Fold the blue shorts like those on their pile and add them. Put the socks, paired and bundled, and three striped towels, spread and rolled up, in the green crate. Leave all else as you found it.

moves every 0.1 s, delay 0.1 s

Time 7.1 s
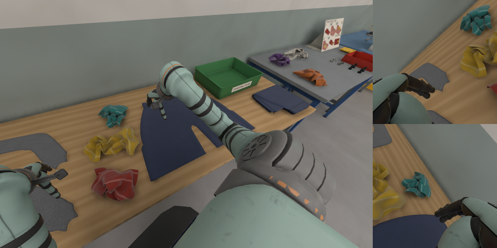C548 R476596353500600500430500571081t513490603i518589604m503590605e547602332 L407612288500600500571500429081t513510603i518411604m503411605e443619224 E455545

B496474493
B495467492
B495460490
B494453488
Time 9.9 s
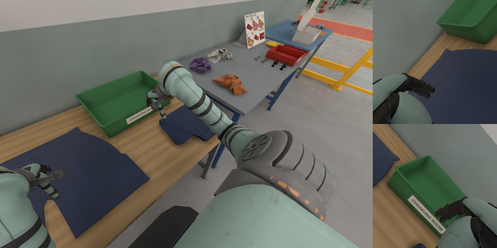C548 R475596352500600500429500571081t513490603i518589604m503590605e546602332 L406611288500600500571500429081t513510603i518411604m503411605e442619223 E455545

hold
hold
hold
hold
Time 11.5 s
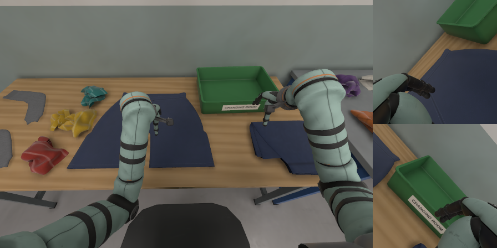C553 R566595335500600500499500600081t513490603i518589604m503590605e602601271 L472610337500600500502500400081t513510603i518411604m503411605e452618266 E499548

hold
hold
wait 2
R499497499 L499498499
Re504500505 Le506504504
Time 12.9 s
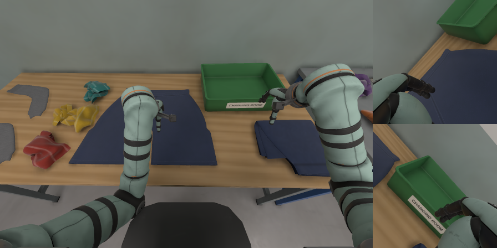C554 R568591333500600500500500600081t513490603i518589604m503590605e605597270 L473606336500600500500500400081t513510603i518411604m503411605e456617266 E500548

R490513496500499500500t500507501i500493501m500492500 L503506520500502500500t500493501i500507501m500508500e474496520
R485519495500498500500t500511501i500489501m500488500 L505509530500503500500t500489501i500511501m500512500e461490529
R481523494500497500500t500512500i500488500m500488500 L506511538501504499500t500488500i500512500m500512500e452482536
R480525493500497500500t500512500i500489500m500488500 L506512540501504499500t500488500i500511500m500512500e453475537
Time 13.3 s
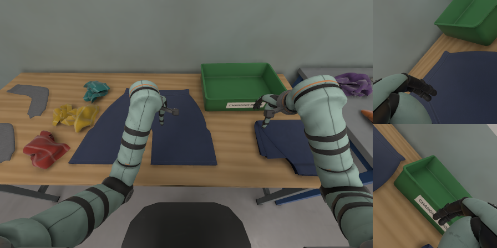C554 R563598331500600500498500600070t513498605i518580606m503581605e601602268 L475610346499600500497500400070t513502605i518420606m503419605e446614274 E500548

R480526493500497500500t500512500i500489500m500488500 L505513540500503499500t500488500i500511500m500512500e466472533
R481526493501497500500t500503500i500497500m500495500 L506512540500503498500t500497500i500503500m500505500e483474527
R481526493501497500500t500513499i500493499m500497499 L507512541501504498500t500487499i500507499m500503499
R481526493500498500500t500502500i500498500m500498500 L507512541502504499500t500498500i500502500m500502500
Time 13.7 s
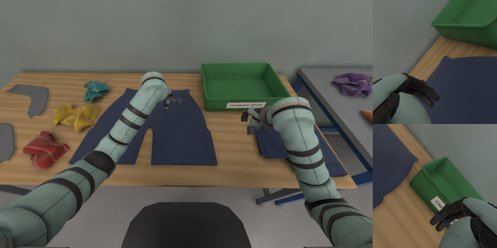C554 R555611329500600500493500600049t513509605i518570605m503569605e594611261 L479616364499600499492499400049t513491605i518430605m503431605e433603288 E500548

R482525494500498500500t500504500i500495500m500495500 L506511539502504499500t500496500i500505500m500505500
R485519495500498500500t501512498i500491499m500494499 L505508531501503499500t501488498i500509499m500506499
R489513496500498500500t500501500i500498500m500499500 L503505521501502499500t500499500i500502500m500501500
R495506497t500508499i500495499m500497499 L502502510t500492499i500505500m500503500
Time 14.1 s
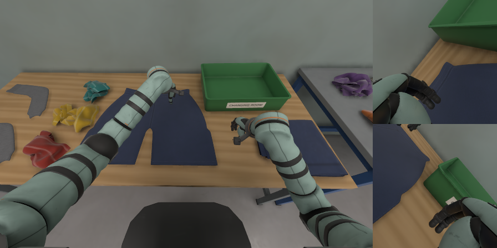C554 R547621326500600500490500600033t513518604i518562605m504565605e590616255 L481621379499600499487499401033t513482604i518438605m504436605e436593297 E500548

Rt499495501i500503501m500500501 Lt499505501i500497501m500500501
hold
Li500497500
Rt500497500
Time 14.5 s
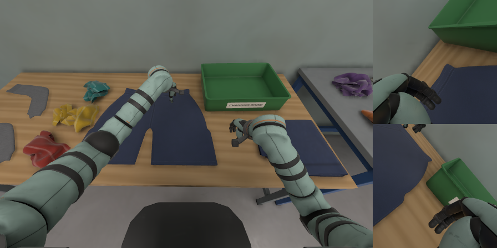C554 R547622326500600500490500599036t512516604i518564606m504564605e590616254 L482622381500600500486500401036t513484604i518436606m504436605e437592298 E500548

hold
R499498499 L499497499
R499497498
hold
L500498498
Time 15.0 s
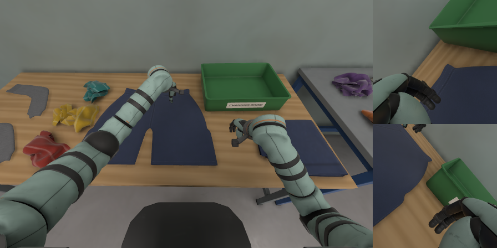C554 R547622326500600500490500599038t512514604i518564606m504564605e590616254 L482622381500600500486500401037t512485605i518435605m504436605e437592298 E500548

hold
hold
R500498499
R500497499e499503504 L499497499e500502502
R499497499e498507508 Le499506504
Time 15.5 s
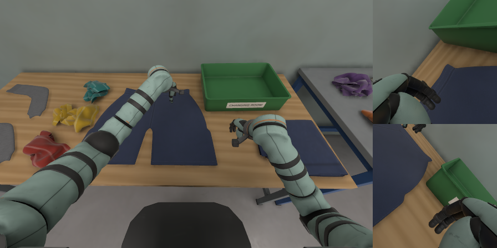C554 R547621326500600500490500599038t512514604i518564606m504564605e590616254 L482621381500600500486500401037t512485605i518435605m504436605e437592298 E500548

Re498511511 Le499510505
Re497514513 Le500513506
Re496516515 L500497499e500516507
Re496518519 Le500518509
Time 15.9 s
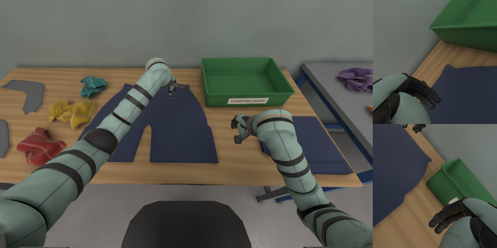C555 R547615323500600500490500599038t512514604i518564606m504564605e589614255 L482615378500600500486500401037t512485605i518435605m504436605e437590297 E500548

Re497518521 Le501519510
Re499516523 Le501519510
Re503512524 Le502517510
Re509507524 L500498499e503516510
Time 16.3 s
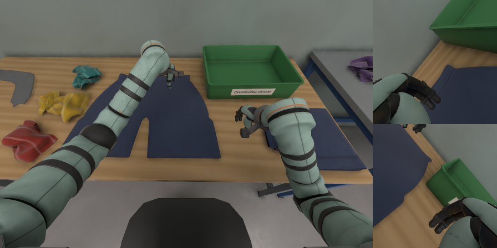C558 R547605318500600500490500599038t512514604i518564606m504564605e588612258 L482605373500600500486500401037t512485605i518435605m504436605e437588295 E500548

R500498499e514502523 Le503515509
Re516498521 Le502512508
R500499499e515496516 L499499499e502509506
Re509497510 Le502506504
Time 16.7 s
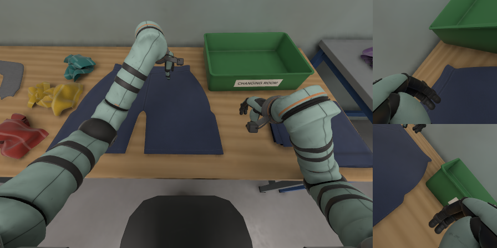C559 R547597314500600500490500599038t512514604i518564606m504564605e594605264 L482597369500600500486500401037t512485605i518435605m504436605e437588294 E500548

hold
hold
hold
hold
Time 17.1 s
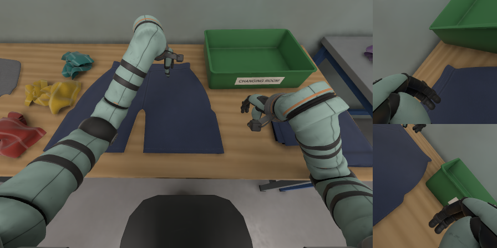C560 R547595312500600500490500599038t512514604i518564606m504564605e597602265 L482595368500600500486500401037t512485605i518435605m504436605e438587294 E500548

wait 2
R499499499
R498499500 L498499498 B500501498
R498498500500499500500 L497499498 B500502496
R497498501 L495499499500499500500 B499502494
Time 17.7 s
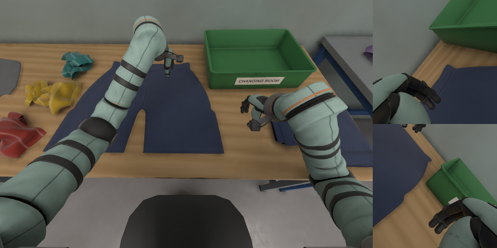C560 R547595313500600500490500599038t512514604i518564606m504564605e596602265 L481595368500600500486500401037t512485605i518435605m504436605e438588294 E500548

R497498502500498500500 L494499499500498500500 B499503493
R497498502 L494498498500498500500 B500504492
R496498503501498500500 L493498498500498500500 B499505490
R496499504500498500500 L492499499500498500500 B499506488
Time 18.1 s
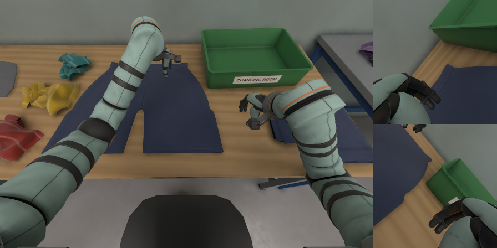C560 R546595314500600500487500599038t512514604i518564606m504564605e595603266 L479595368500600500489500401037t512485605i518435605m504436605e437588294 E500548

R496498504500497500500 L491499497500497500500 B499506487
R495498505500497499500 L491499497500497500500 B499507485
R495498505500497500500 L490499498500497500500 B499508484
R495498505501497500500 L489498498500497500500 B499508483
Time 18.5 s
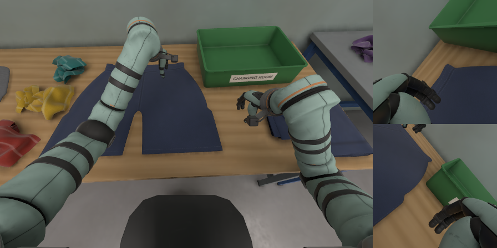C560 R544595316500600500483500599038t512514604i518564606m504564605e592604267 L476595367500600500493500400037t512485605i518435605m504436605e435589293 E500548

R494498506501496500500 L488499497500496500500 B498508482
R494498506500496500500 L488499497500496500500 B498509481
R494498506500496500500e485505505 L487498496500496500500 B499510480
R493498507500496500500 L486498496500496500500 B499510479
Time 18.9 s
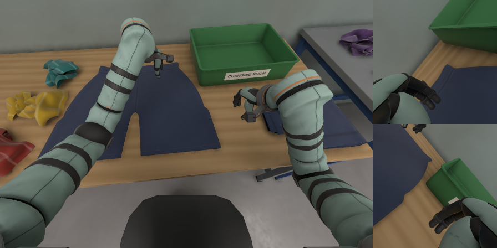C560 R542595320500600500478500597038t512514604i518564606m504564605e588605268 L471595366500600500498500400037t512485605i518435605m504436605e434590292 E500548

R492499508500496500500 L486499497500496500500 B498510478
R493498507501496500500 L487499496500496501500 B498511477
R493498506501496500500 L486499495500495501500 B498511477
R492498507500495500500 L485498495500495500500 B498511477
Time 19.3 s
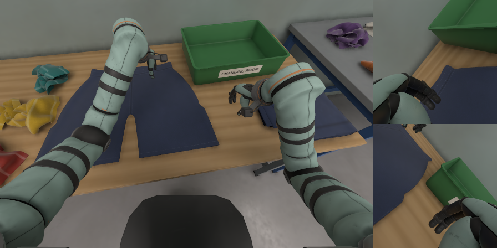C560 R539595323500600500471500596038t512514604i518564606m504564605e582607270 L465595365500600500504500400037t512485605i518435605m504436605e431592290 E500548

R492498507500495500500 L486498495500495500500 B499511476
R492498507500495500500 L486499495500495500500 B499511476
R492499507501495500500 L486499495500495500500 B498511476
R492498507501496500500 L486498494500495500500 B498512476
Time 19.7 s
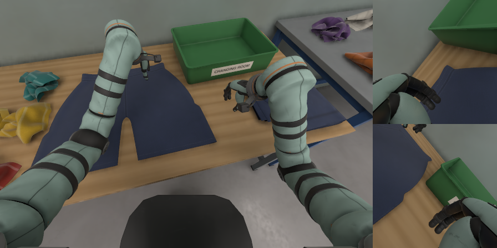C560 R536595327500600499464501593038t512514604i518564606m504564605e578606273 L459595363500600500512500401037t512485605i518435605m504436605e430594289 E500548

R491497506500496500500e487500505 L486498493500496500500 B498512476
R491498506500495500500 L485499494500496500500 B498511477
R491498506501495500500 L487499494500495500500 B498511477
R492499506501496500500 L488498493500495501500e495501498 B499511477
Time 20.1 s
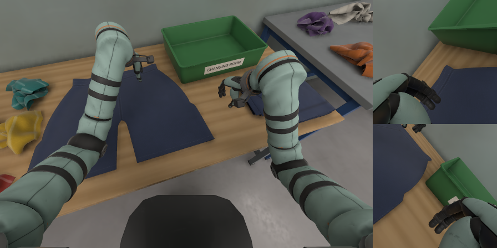C560 R532595330500600500458500591038t512514604i518564606m504564605e574606275 L453595361501600500519500402037t512485605i518435605m504436605e428596287 E500548

R492499505500496500500 L488498493500496501500 B499510478
R492498505500496500500 L489499494499496500500 B498510479
R493498505500496500500 L489499494499496500500 B498510479
R493498504500496500500 L489498493500496500500 B499509480
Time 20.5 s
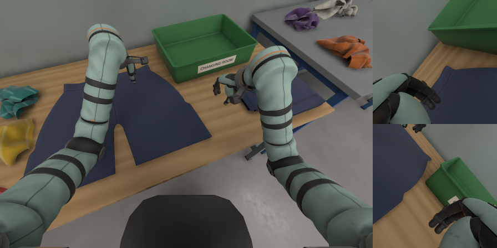C560 R529595333500600500452500588038t512514604i518564606m504564605e571606276 L447595359500600500526500403037t512485605i518435605m504436605e426597285 E500548

R493498503500496500500 L490498493500496500500 B499508482
R494498504501497500500 L492499494500497500500 B499508483
R494498503501497501500 L492498494500497501500 B499508484
R494498502500497500500 L492498494500497501500 B499507485
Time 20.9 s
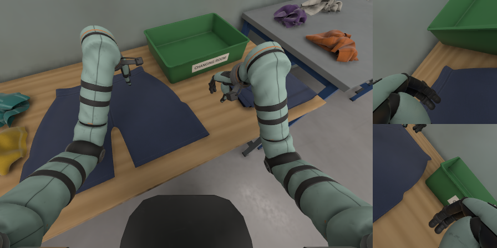C560 R525595336500600500447500585038t512514604i518564606m504564605e569604278 L443595356500600500531500405037t512485605i518435605m504436605e426599283 E500548

R495498502500497500500 L493498495500497500500 B499506486
R496499502 L495498495500497500500 B499506488
R496499502500498500500 L496498496500498500500 B499505490
R496498501 L495498496500498500500 B499504491
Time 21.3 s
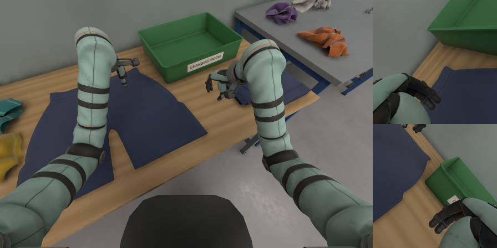C560 R523595337500600500444500583038t512514604i518564606m504564605e568604279 L440595354500600500535500406037t512485605i518435605m504436605e426600282 E500548

R498498500500499500500 L496498496 B499504492
R499498500 L498499497 B499503494
R498498500501499500500 L498499498500499500500 B500502496
L499498498
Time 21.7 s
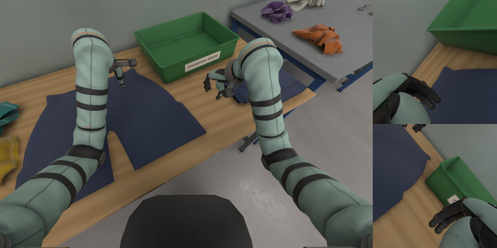C560 R522595338500600500442501581038t512514604i518564606m504564605e567603280 L438595353500600500537500407037t512485605i518435605m504436605e426601281 E500548

hold
hold
hold
R497498493 L499498508
